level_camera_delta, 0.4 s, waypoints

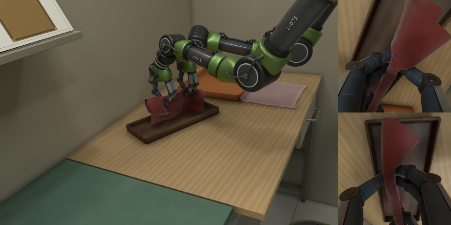R 29 492 1240, -3 100 -2, 62 0 -78, 4, tips 0 -16 144, 12 6 145, -12 5 146. L -65 493 1166, 4 100 2, -87 3 49, 0, tips 0 5 144, 12 -9 145, -12 -11 146. Base. Camera 593, -4 42 90, 100 10 0

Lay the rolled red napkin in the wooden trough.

R453528512499508501496t500504499i500497499m500496498 L446527518501504500501t500498499i500502499m500503499 B500500500
